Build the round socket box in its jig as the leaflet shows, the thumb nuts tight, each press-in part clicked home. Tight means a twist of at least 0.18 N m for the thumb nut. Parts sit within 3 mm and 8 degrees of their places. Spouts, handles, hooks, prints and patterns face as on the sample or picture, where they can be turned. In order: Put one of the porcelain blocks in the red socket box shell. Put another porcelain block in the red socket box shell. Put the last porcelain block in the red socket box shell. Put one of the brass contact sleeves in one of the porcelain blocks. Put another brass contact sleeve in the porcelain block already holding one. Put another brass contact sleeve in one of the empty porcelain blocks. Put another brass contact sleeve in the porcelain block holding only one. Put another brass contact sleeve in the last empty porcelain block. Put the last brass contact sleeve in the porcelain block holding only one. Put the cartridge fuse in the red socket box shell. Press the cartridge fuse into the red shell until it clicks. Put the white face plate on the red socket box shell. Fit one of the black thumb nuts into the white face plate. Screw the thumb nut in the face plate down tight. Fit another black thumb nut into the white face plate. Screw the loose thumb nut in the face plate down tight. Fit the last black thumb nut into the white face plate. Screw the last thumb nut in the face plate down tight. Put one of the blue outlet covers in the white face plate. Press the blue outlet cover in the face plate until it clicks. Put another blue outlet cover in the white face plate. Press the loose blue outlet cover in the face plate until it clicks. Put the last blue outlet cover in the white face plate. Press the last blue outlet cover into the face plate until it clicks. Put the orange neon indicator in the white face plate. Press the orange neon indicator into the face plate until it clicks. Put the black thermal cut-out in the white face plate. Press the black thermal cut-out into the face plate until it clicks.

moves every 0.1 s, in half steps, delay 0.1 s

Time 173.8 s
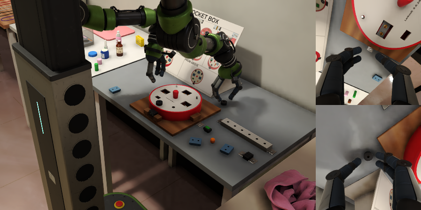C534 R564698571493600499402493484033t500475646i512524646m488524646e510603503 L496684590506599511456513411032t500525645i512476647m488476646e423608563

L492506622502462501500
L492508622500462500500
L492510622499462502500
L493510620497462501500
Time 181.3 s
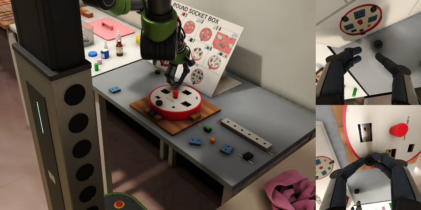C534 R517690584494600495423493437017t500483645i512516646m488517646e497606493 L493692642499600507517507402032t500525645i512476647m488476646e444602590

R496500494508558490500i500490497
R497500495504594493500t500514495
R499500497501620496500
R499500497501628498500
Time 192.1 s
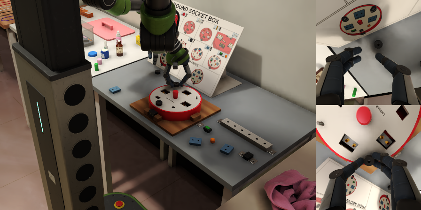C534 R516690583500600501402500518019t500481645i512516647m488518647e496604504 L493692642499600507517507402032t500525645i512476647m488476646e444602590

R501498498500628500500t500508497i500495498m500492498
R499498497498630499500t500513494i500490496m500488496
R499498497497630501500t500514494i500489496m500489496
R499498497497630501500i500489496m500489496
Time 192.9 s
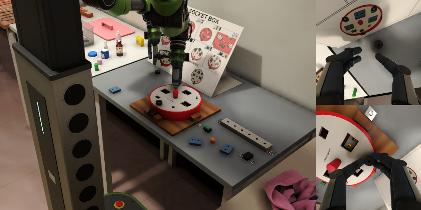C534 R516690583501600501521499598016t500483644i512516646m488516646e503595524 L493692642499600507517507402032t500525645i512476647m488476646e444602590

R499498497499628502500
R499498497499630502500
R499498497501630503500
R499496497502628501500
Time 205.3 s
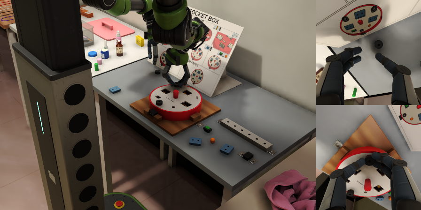C534 R516690584501600499600499495014t500485644i512516646m488517646e506602507 L493692642499600507517507402032t500525645i512476647m488476646e444602590

R500498494502630501500
R500500494502630501500
R502500494503610499500t500514494i500488496m500488496
R500498494504574499500t500501500i500501500m500501500
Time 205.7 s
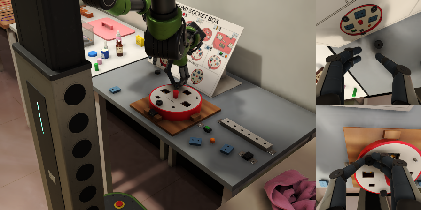C534 R516690584500600498565499424014t500484644i512515645m488516646e500606494 L493692642499600507517507402032t500525645i512476647m488476646e444602590

R502498494504516499500t500499500i500502500m500502500
R502498494503450499500t500499499i500504500m500503500
R501500496501404498500t500498499i500504500m500504500
R501500498500382500500
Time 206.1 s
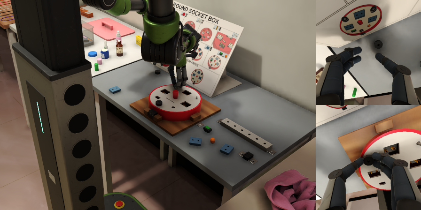C534 R516690584500600499550500413020t500480645i512517646m488518646e499607490 L493692642499600507517507402032t500525645i512476647m488476646e444602590

R499498497502376501500
R499496497501374503500
R499496496499376502500t500502500
R499496497499376502500
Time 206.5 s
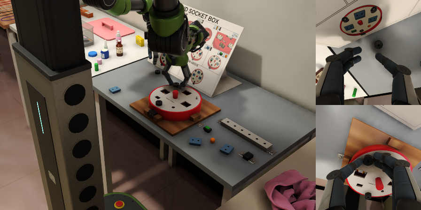C534 R516691583501600500596499471025t500479644i512520646m488521646e504604502 L493692642499600507517507402032t500525645i512476647m488476646e444602590

R499498497498376499500
R499498497498376499500t500502499
R499498497498376499500
R501498498499376502500
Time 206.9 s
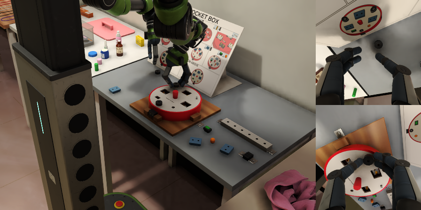C534 R516690583501600500588499547024t500479644i512520646m488521646e507599516 L493692642499600507517507402032t500525645i512476647m488476646e444602590

R501496498499376502500
R501496496498376499500
R499498496498376499500
R499498496500376500500t500500501
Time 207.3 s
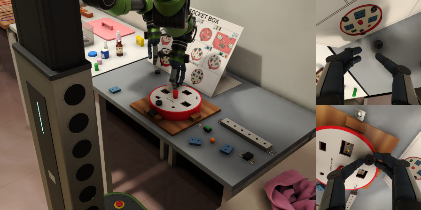C534 R516690583500600500529500596024t500480643i512520646m488521646e505595524 L493692642499600507517507402032t500525645i512476647m488476646e444602590

R499498497500376500500
R501498498501376498500
R501498498501376498500t500499500i500501500
R501498498501376498500t500499500
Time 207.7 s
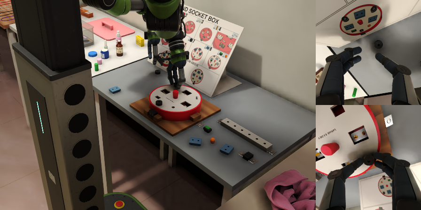C534 R516690583499600500454499589024t500480644i512520646m488521646e500597521 L493692642499600507517507402032t500525645i512476647m488476646e444602590

R501498496501376498500
R499500496501376498500
R499500496501396498500t500503501i500497501m500496501
R499500497501430498500
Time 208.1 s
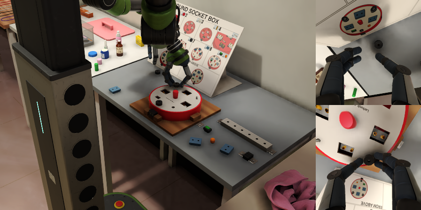C534 R516690583500600500405500530025t500479644i512521646m488521646e496603508 L493692642499600507517507402032t500525645i512476647m488476646e444602590

R501500498500464500500t500503501i500496501
R501500498500486500500t500498500i500495500m500494500
Ri500494500m500499500
Ri500494500m500499499
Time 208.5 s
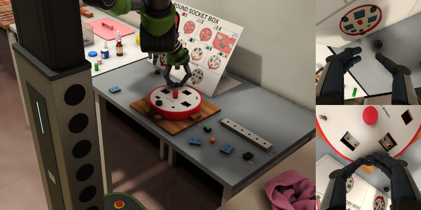C534 R516690583500600500400500498020t500481646i512517647m488518647e496605502 L493692642499600507517507402032t500525645i512476647m488476646e444602590

Rt500501500i500499500m500498499
Rt500512496i500492496m500489496
Rt500519493i500487494m500484495
Rt500516494i500488495m500486495
R499498497500522500500t500519492i500486494m500483493
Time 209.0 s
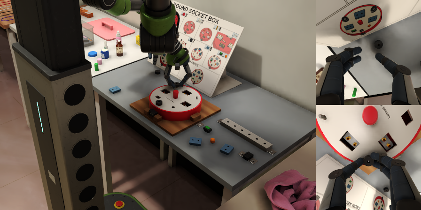C534 R516691583500600500400500498016t500481645i512513646m488516647e496605502 L493692642499600507517507402032t500525645i512476647m488476646e444602590

R499498497500562500500t500520491i500484493m500481492
R499498497500596500500t500521490
R499498497500612500500t500523489i500484493m500479491
R499498497500616500500t500525488i500482492m500477490
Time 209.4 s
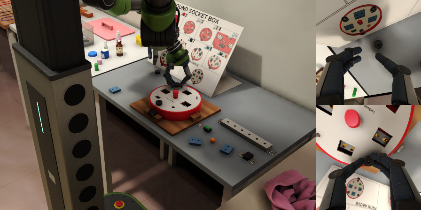C534 R516691583500600500407500537015t500482644i512512646m488516646e496603508 L493692642499600507517507402032t500525645i512476647m488476646e444602590

R499498497498618499500t500527486i500479490m500475488
R501498498498618499500m500474488
R501498496498618499500t500527486
R501496496500610500500
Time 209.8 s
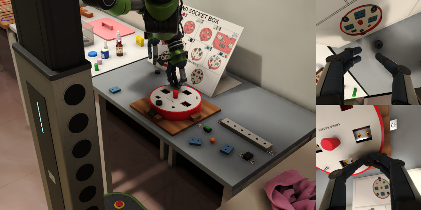C534 R516691583500600501457500590014t500483644i512512646m488515646e499597520 L493692642499600507517507402032t500525645i512476647m488476646e444602590

R499496496499596502500
R499496496499584502500
R499498496499578502500
R499498496500578500500
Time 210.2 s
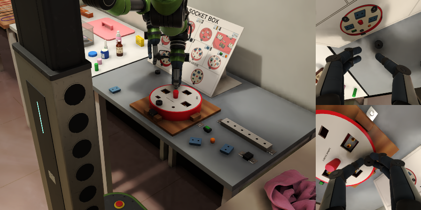C534 R516691584500600500515500599014t500483644i512512646m488515646e503595525 L493692642499600507517507402032t500525645i512476647m488476646e444602590

R500498494500578500500
R500498494499576502500
R500498494499576502500
R500498494499576502500
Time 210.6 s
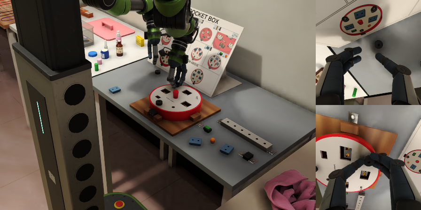C534 R516690584500600500559500581014t500483644i512512646m488515646e506595523 L493692642499600507517507402032t500525645i512476647m488476646e444602589

R500500494500578500500
R500500494502576501500
R500500494502576501500
R500498494502576501500
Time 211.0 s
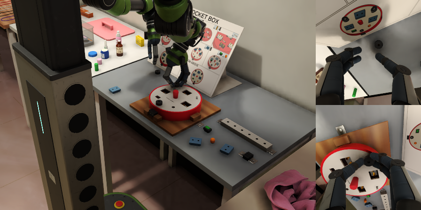C534 R516690584500600500589500545014t500483644i512512646m488515646e507598517 L493692642499600507517507402032t500525645i512476647m488476646e444602589

R500498494500578500500
R500500494500578500500
R500500494502578501500
R500500494502576501500
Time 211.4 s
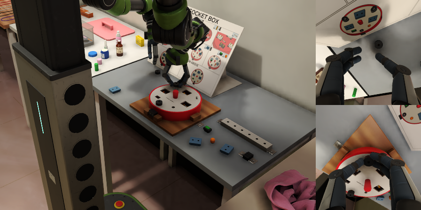C534 R516690584500600499600500498014t500483644i512512646m488515646e506602509 L493692642499600507517507402032t500525645i512476647m488476646e444602590

R500500494502576501500
R499500496502576501500i500480491m500474487
R499500496502578501500
R499498496502578501500
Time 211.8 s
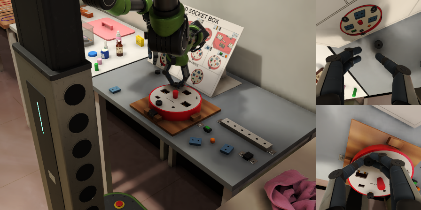C534 R516691584500600499588500452014t500483644i512512646m488515646e503605500 L493692642499600507517507402032t500525645i512476647m488476646e444602590

R499498496503576499500
R499498496503576499500
R499498496501576498500
R499498496503562499500
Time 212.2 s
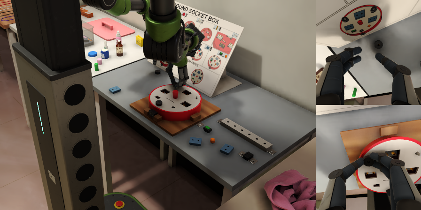C534 R516691584500600499556500417014t500483644i512512646m488515646e500607492 L493692642499600507517507402032t500525645i512476647m488476646e444602590

R499498497503538499500
hold
hold
hold
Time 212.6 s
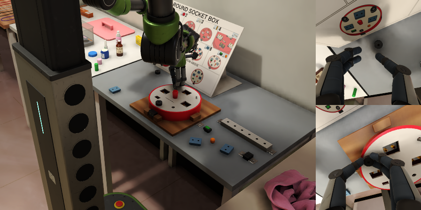C534 R516691584500600500536500407014t500483644i512512646m488515646e498607489 L493692642499600507517507402032t500525645i512476647m488476646e444602590

Rt500521491i500485494m500479491
Rt500507497i500495498m500493497
R499496496t500499500i500501500m500501500
Rt500498500i500502500m500502500
Rt500498500i500503500m500503500
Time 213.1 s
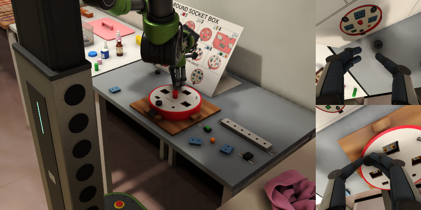C534 R516690584500600500536500407018t500480644i512513646m488517647e498607489 L493692642499600507517507402032t500525645i512476647m488476646e444602590

Rt500497500i500504500m500504500
R501498498m500503500
hold
Ri500505500m500503500
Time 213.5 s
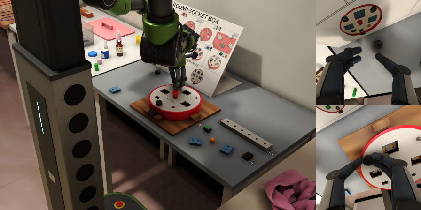C534 R516690584500600500536500407025t500477645i512517646m488520647e498607488 L493692642499600507517507402032t500525645i512476647m488476646e444602590

Ri500505500
R499498497500492500500t500500501i500505500
R499498497500456500500
R499500497500414500500t500499501
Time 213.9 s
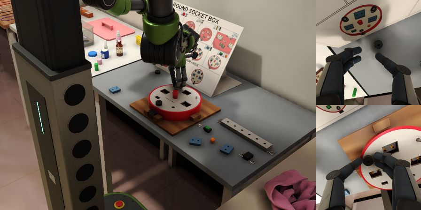C534 R516690584500600500539500408029t500477645i512522646m488523647e498607489 L493692642499600507517507402032t500525645i512476647m488476646e444602590

R499498497500386500500
R500498500499376502500
R498498499499374502500
R500498500499374502500
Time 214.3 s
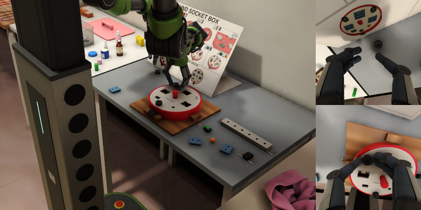C534 R516690583501600500589499454030t500476646i512523646m488523647e502606497 L493692642499600507517507402032t500525645i512476647m488476646e444602590

R499498497500374500500
R499496497500374500500
R499496496497374501500
R499496497497374501500
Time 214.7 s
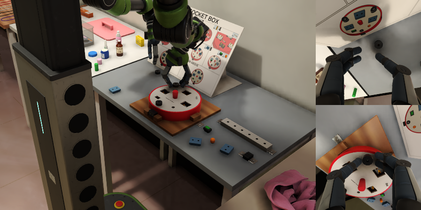C534 R516690583501600501595499531030t500476646i512523646m488523647e506601511 L493692642499600507517507402032t500525645i512476647m488476646e444602590

R499498497498376499500
R499498497500382500500t500505500i500497500m500496500
R499498496498410499500i500496500m500495500
R499498496497446501500t500506500m500495500
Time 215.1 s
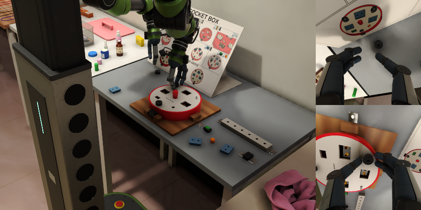C534 R516690583500600501548499588027t500478646i512522646m488521647e506596523 L493692642499600507517507402032t500525645i512476647m488476646e444602590

R499498497500476500500t500506500i500496500m500495500
Rt500503500i500496501m500495500
Rt500500499i500496500m500495500
R501500498500500500500t500503499i500499500m500499500
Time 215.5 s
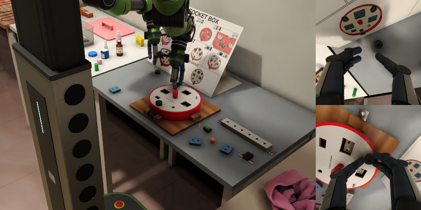C534 R516690583500600500532500595019t500482646i512519647m488516647e505595525 L493692642499600507517507402032t500525645i512476647m488476646e444602590

Rt500515494i500492496m500492496
Rt500526488i500483493m500483492
Rt500532482i500476489m500477489
Rt500530483
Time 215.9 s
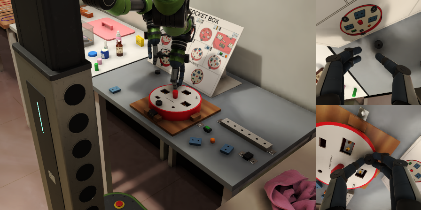C534 R516691583500600500532500595015t500484645i512518646m488514646e505594525 L493692642499600507517507402032t500525645i512476647m488476646e444602590

Rt500529484
R499498497500504500500t500526487i500478491m500481492
R499498497500524500500t500520491i500482493m500485494
R499498497500548500500
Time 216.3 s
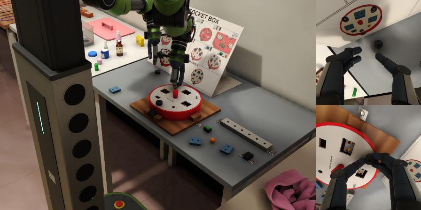C534 R516691583500600500534500594014t500485644i512518646m488514646e505594525 L493692642499600507517507402032t500525645i512476647m488476646e444602590

R499498497500564500500
R499498497500570500500
R499498497500570500500
R501498498500570500500t500522490i500481492m500484493
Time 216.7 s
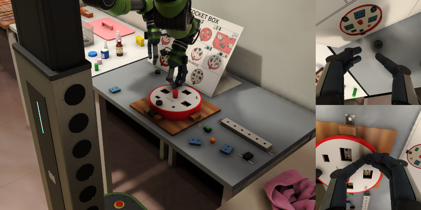C534 R516691583500600500567500574014t500485645i512518646m488514646e507596522 L493692642499600507517507402032t500525645i512476647m488476646e444602590

R501498498500570500500t500525488i500479491m500481492
R501498498502568501500t500527486i500477490m500479491
R499498497502556501500t500529484i500476489m500478489
R499498497502540501500m500479490
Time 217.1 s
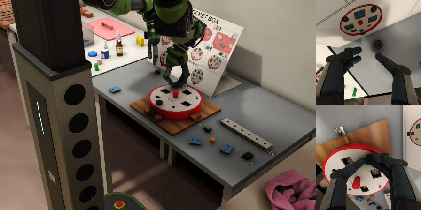C534 R516691583501600500592500540014t500485644i512517646m488513646e507599516 L493692642499600507517507402032t500525645i512476647m488476646e444602590

R501498498500528500500t500528485
R501498498500496500500
hold
hold
